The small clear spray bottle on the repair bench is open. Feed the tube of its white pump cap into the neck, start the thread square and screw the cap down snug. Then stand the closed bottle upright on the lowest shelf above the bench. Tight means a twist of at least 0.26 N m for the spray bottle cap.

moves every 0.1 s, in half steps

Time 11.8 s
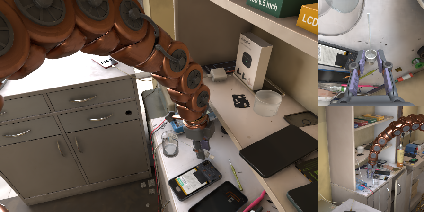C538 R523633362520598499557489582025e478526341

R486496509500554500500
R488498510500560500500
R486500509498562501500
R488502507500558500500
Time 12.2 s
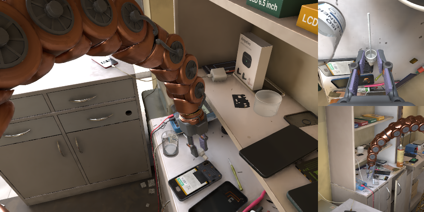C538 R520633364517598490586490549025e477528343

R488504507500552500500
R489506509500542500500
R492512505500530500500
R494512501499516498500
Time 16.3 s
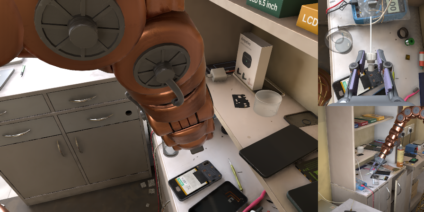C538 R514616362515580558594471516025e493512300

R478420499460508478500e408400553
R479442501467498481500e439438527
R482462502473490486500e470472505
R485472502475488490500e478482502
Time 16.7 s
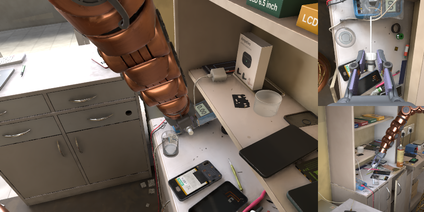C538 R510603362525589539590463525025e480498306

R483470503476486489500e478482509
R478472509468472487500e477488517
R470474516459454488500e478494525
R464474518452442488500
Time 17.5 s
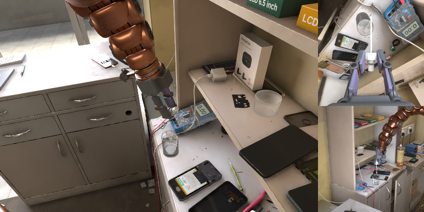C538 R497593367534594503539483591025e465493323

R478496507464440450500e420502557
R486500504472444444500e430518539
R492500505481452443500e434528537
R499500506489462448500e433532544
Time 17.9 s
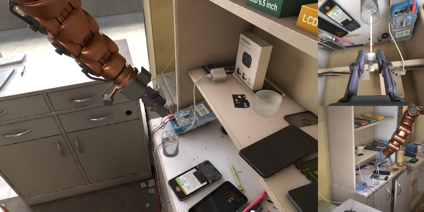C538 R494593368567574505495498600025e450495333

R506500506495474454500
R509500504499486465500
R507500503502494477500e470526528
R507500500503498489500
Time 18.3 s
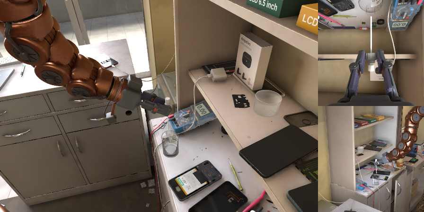C538 R495593369583554514481503598025e440502341

hold
hold
hold
R497506499
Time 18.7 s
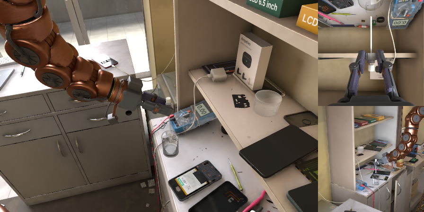C538 R496593369583553514481503598025e440502342

R497516499
R497536499498500501500
R499554498
R499566498
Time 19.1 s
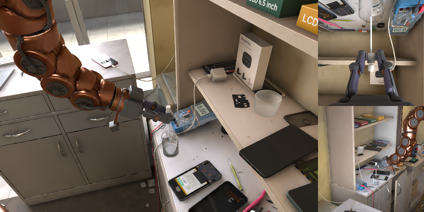C538 R495602369583554514481504598025e441508345

R499568498
R500558500
R500546500
R500526500
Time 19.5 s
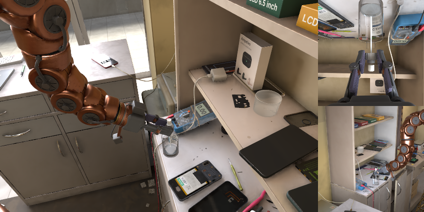C538 R495613369583554514481504598025e442520351

R499514498
R499506498
hold
R500500500
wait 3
R500502500
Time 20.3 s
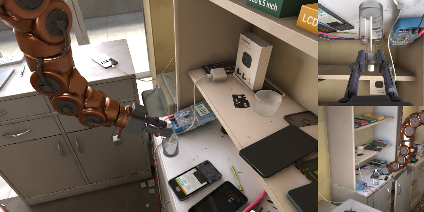C538 R495615369583554514481504598025e443522351

hold
R500504500
R500506500
R500508500
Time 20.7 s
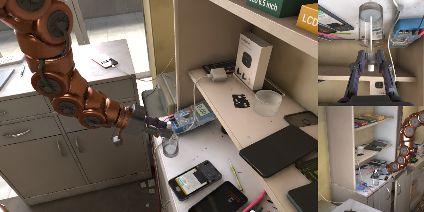C538 R495616369583554514481504598025e443522352

R500506500
R500506500
R500506500
R500504500
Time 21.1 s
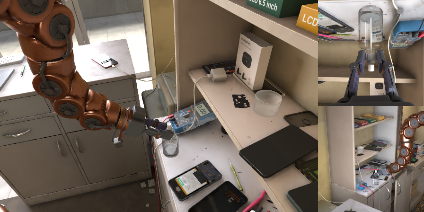C538 R495617369583553514481504598025e443524352

R500500500
hold
hold
hold
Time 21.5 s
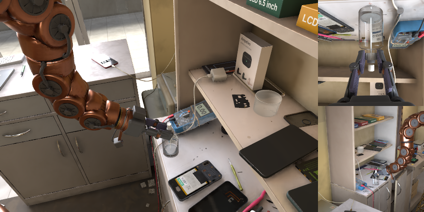C538 R495617369583554514481504598025e443524352

hold
hold
hold
hold
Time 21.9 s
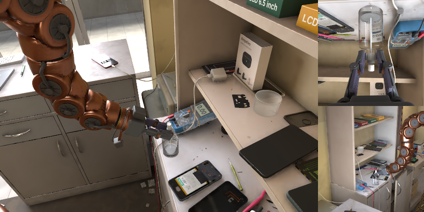C538 R495617369583554514481504598025e443524352

hold
hold
hold
hold
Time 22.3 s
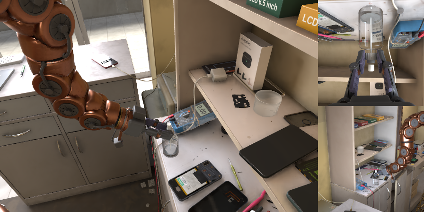C538 R495617369583554514481504598025e443524352

hold
hold
hold
hold
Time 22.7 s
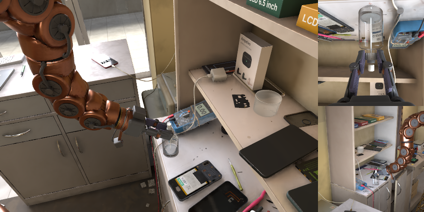C538 R495617369583554514481504598025e443524352

hold
hold
hold
hold
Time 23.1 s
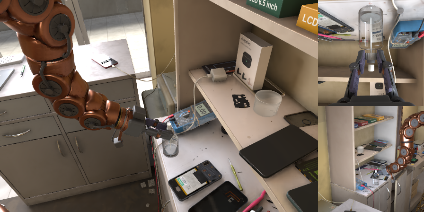C538 R495617369583554514481504598025e443524352

hold
hold
hold
hold
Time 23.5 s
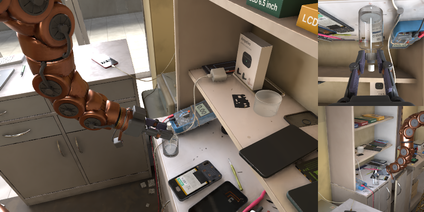C538 R495617369583554514481504598025e443524352

hold
hold
hold
hold
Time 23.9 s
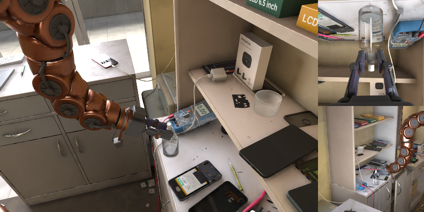C538 R495617369583554514481504598025e443524352

hold
hold
hold
hold
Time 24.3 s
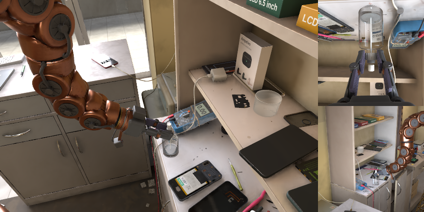C538 R495617369583554514481504598025e443524352

hold
hold
hold
hold
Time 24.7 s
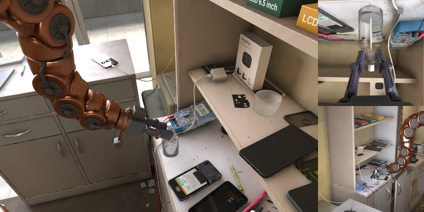C538 R495617369583554514481504598025e443524352

hold
hold
hold
hold
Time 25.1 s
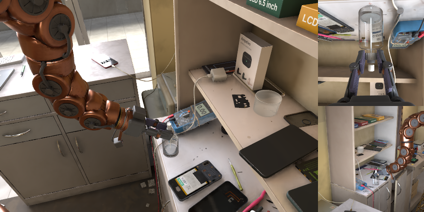C538 R495617369583554514481504598025e443524352

hold
hold
hold
hold
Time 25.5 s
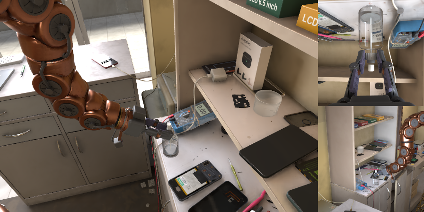C538 R495617369583554514481504598025e443524352

hold
hold
hold
hold
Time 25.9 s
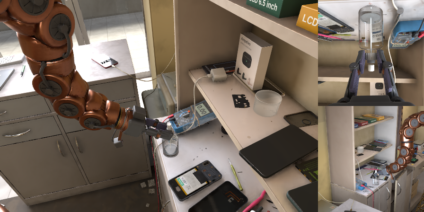C538 R495617369583554514481504598025e443524352

hold
hold
hold
hold
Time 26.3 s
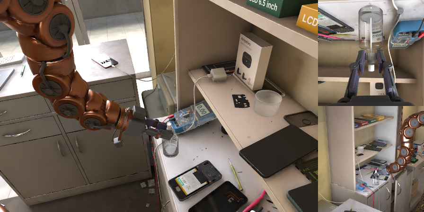C538 R495617369583554514481504598025e443524352

hold
hold
hold
R500500500500500500510
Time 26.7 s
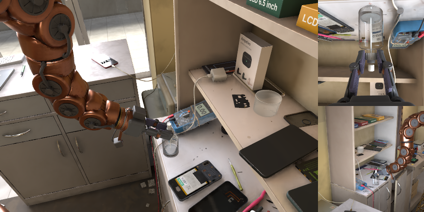C538 R495617369583554514481504598025e443524352

hold
hold
hold
hold
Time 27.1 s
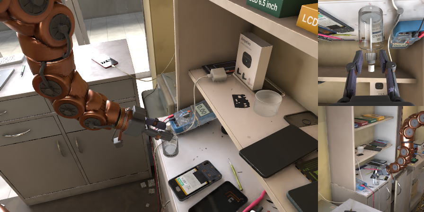C538 R495617369583554514481504598035e443524352

hold
R500498500501500506500
R502496499507502515500
R505492497515506531504
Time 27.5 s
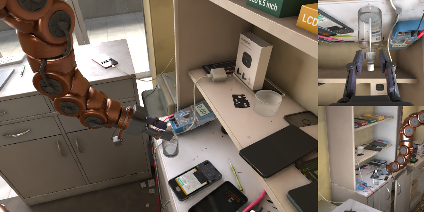C538 R495616369581557515482500598035e445521350

R505488497524510549500
R506482499529510562505
R506480499532506565500
R507478500522488554500
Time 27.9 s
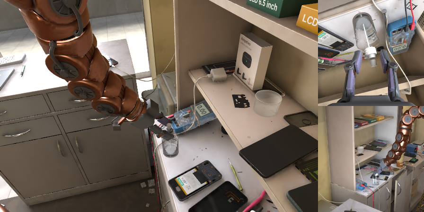C538 R496613369554581524494476597040e461506332

R507478500505464535500
R504484500492438514500
R504486500485418498500
R503488498480408487500
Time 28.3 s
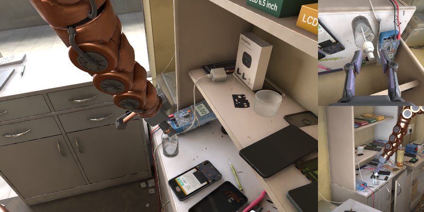C538 R497609369530588537459477588040e468499322

R502490499477406479500
R501494497479408473500
R502498499480410468500
R500500500480412465500
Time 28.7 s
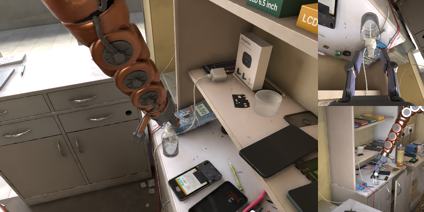C538 R497608368521589540410502543040e471498319

R498500501479412463500
R499502503476412470496
R502504503472412478500
R502504503469412484495
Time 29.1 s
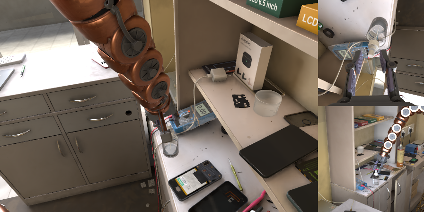C538 R497608369515592536406525476036e473498321

R501506502465412489500e513504532
R503508505463412490497
R500508504462410493500
R502506503469410491496
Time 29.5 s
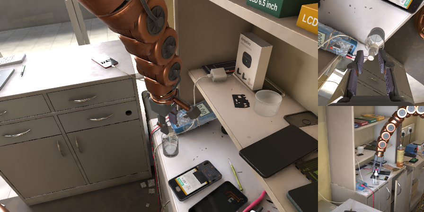C538 R497610369504599516445516418031e476499328

R501506502477408493500
R498506501482408497500
R501504502486410500500
R499504503490424499500
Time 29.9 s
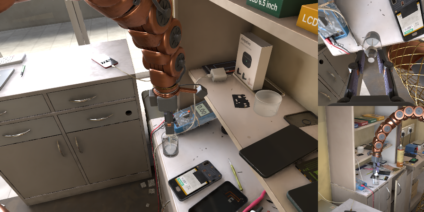C538 R498611369500600503510503401028e477503333

R498504501493446500500
R501502502497468499500
hold
hold
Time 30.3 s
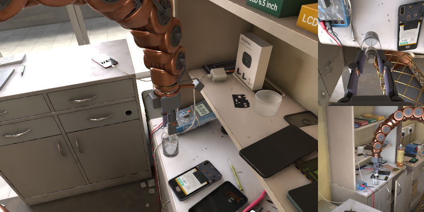C538 R498612369500600500536500407028e477504334

hold
hold
hold
hold
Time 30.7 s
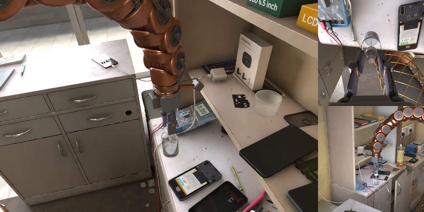C538 R498612370500600500536500407028e477504334

hold
hold
hold
hold
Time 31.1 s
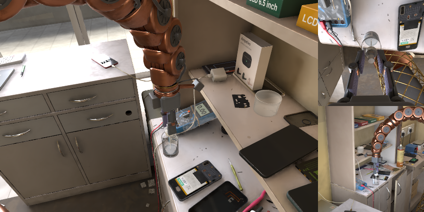C538 R498612370500600500536500407028e477504334

hold
hold
hold
hold
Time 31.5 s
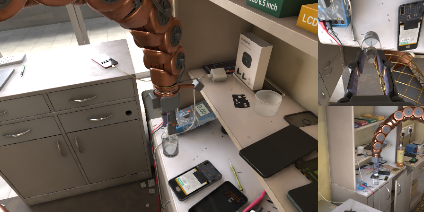C538 R498612370500600500536500407028e477504334

hold
hold
hold
hold
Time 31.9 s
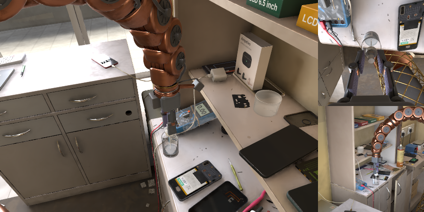C538 R498612370500600500536500407028e477504334

hold
hold
hold
hold
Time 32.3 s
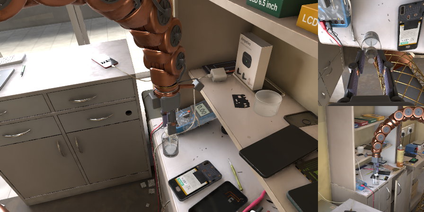C538 R498612370500600500536500407028e477504334

hold
hold
hold
hold
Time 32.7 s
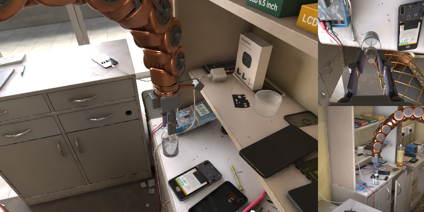C538 R498612370500600500536500407028e477504334

hold
hold
hold
hold
